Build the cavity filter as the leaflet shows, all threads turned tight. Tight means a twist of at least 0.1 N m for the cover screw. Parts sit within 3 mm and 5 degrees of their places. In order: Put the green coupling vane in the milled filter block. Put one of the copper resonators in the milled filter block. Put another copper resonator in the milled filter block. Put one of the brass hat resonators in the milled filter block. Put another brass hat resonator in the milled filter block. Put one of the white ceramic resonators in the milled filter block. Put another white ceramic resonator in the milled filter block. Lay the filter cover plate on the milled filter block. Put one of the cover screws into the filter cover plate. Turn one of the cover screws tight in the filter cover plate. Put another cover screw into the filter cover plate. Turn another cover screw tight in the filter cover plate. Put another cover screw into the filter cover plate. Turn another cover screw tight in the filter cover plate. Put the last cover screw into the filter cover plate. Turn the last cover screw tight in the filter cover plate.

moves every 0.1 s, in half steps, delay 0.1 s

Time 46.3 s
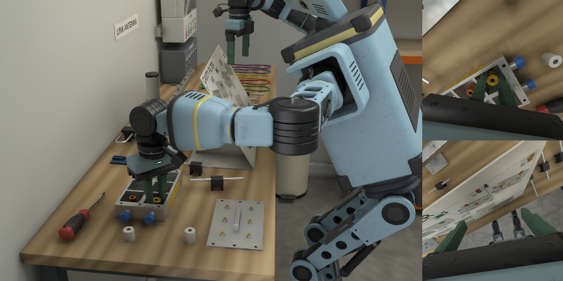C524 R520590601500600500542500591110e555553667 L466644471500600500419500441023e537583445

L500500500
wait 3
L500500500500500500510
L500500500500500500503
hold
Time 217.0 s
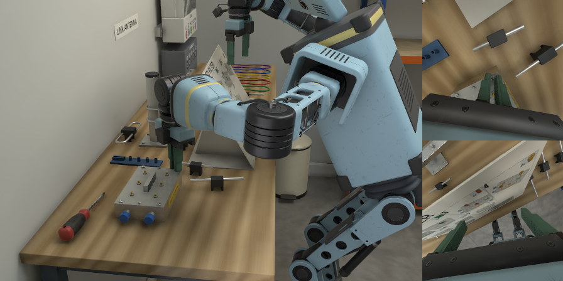C524 R520590601500600500542500591110e555553667 L474640506500600499546499411009e527588450

L498500499499610502500
L498500499501610502500
L500500500502610501500
L500500500500610500500
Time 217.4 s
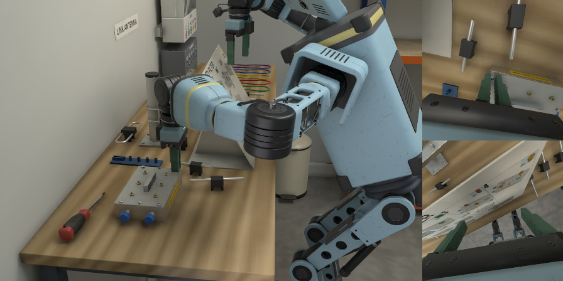C524 R520590601500600500542500591110e555553667 L474640506499600499466499406009e527586450

L500500500500610500500
L500500500500610500500
L500500500502608501500
L500500500502610501500
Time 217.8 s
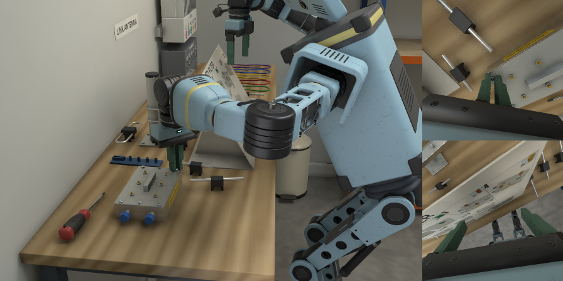C524 R520590601500600500542500591110e555553667 L474640506500600499408500462009e527587450

L500500500500610500500
L500500500500610500500
L500500500500610500500
L500500500500486500500
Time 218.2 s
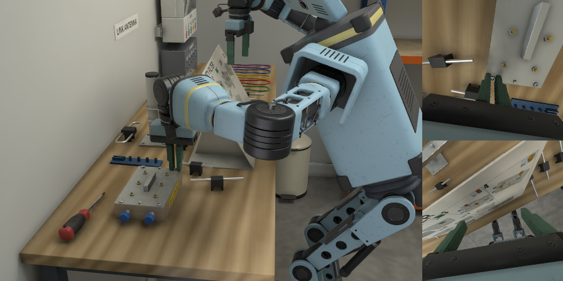C524 R520590601500600500542500591110e555553667 L474640506500600499409501542010e526588450

hold
hold
hold
hold
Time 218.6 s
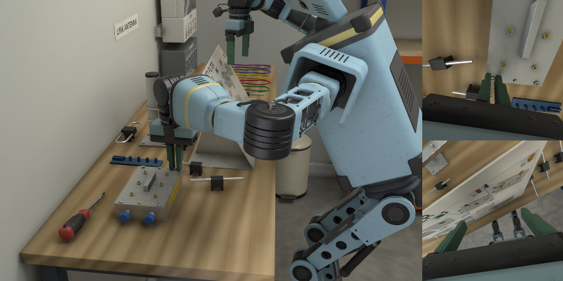C524 R520590601500600500542500591110e555553667 L474640506500600499404501527009e527587450

L500504500500500500510
L500508500500500500508
L500508500
L500506500500500500482
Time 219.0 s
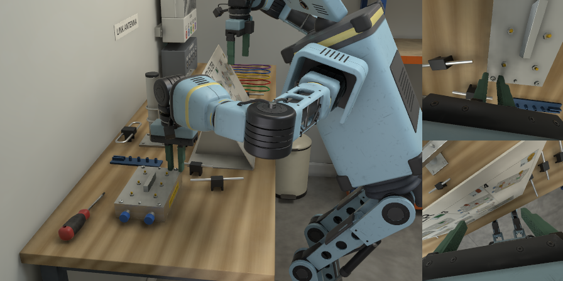C524 R520590601500600500542500591110e555553667 L474640506500600499404500527017e527587450

L500506500
hold
hold
L500506500501508498500
L500506500500548500500
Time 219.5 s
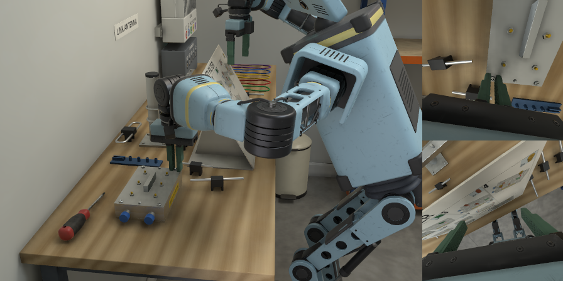C524 R520590601500600500542500591110e555553667 L474640506500600499404500527010e527587450

L500506500500590500500
L500506500500610500500
L500506500502614501500
L500506500501616498500
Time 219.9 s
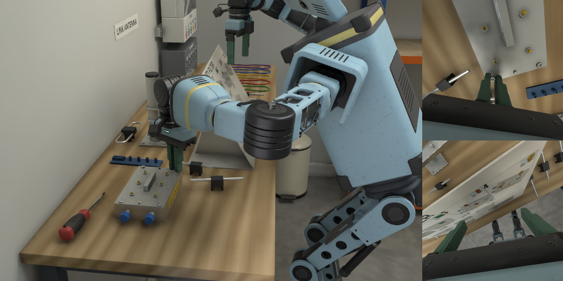C524 R520590601500600500542500591110e555553667 L474640506499600499440501580010e527587450

L500506500501614498500
L500506500502580501500
L500506500500536500500
hold
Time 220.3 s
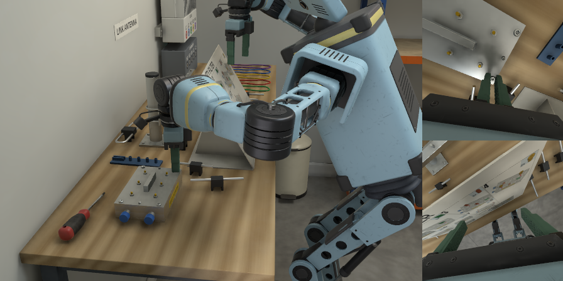C524 R520590601500600500542500591110e555553667 L474640506499600499502501600010e527587450

hold
L500500500500500500500
hold
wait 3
L500500500500500500510
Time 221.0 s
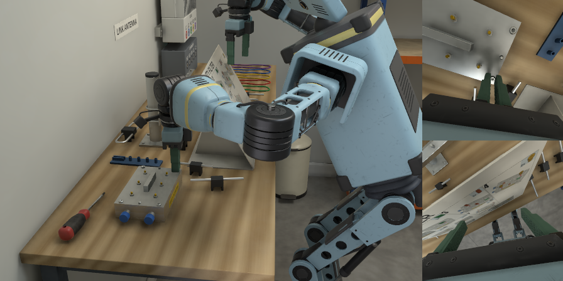C524 R520590601500600500542500591110e555553667 L474640506500600498503502600010e526588450

L500500500500500500509
hold
hold
L500492500
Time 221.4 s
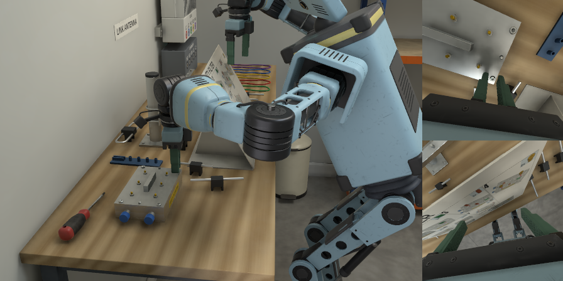C524 R520590601500600500542500591110e555553667 L474640506500600498503502600019e526588450

L500480500500502500500
L501454498
L499424498e482538511
L500418500
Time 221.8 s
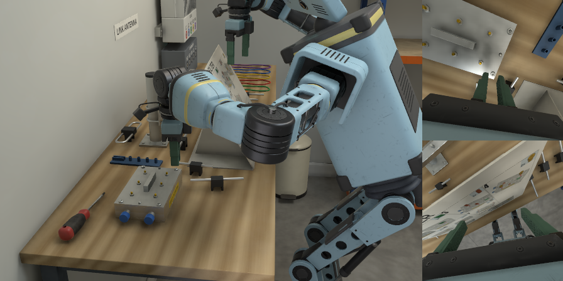C524 R520590601500600500542500591110e555553667 L474630506500600499504501600019e525592451

L500438500
L500466500500502500540e484512512
L500486500500502500540e495498503
L501496498498500499540e498498501
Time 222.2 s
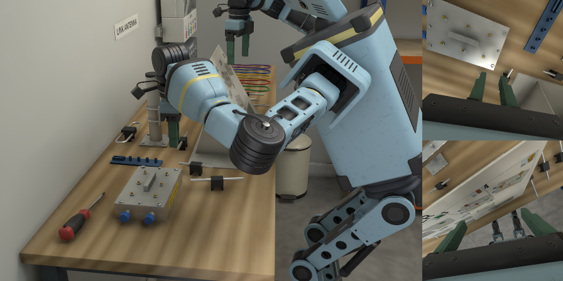C524 R520590601500600500542500591110e555553667 L474621506500600499505501600041e521596454

L501500498500500500529
L500502500
hold
hold
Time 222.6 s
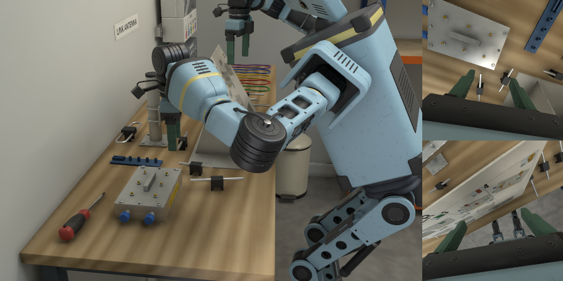C524 R520590601500600500542500591110e555553667 L474621506500600499505501600070e522595454

hold
hold
hold
hold
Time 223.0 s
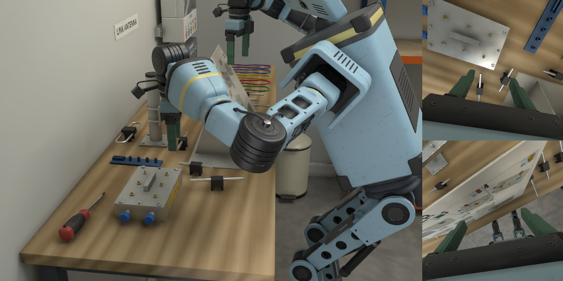C524 R520590601500600500542500591110e555553667 L474621506500600499505501600070e522595454

hold
hold
hold
hold
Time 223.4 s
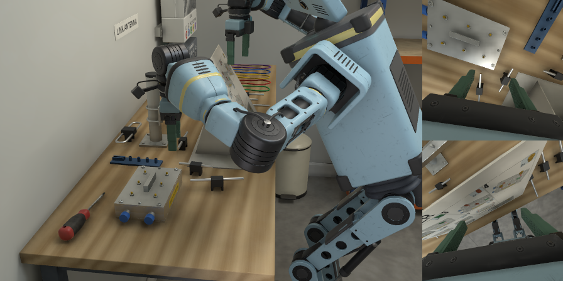C524 R520590601500600500542500591110e555553667 L474621506500600499505501600070e522595454

done
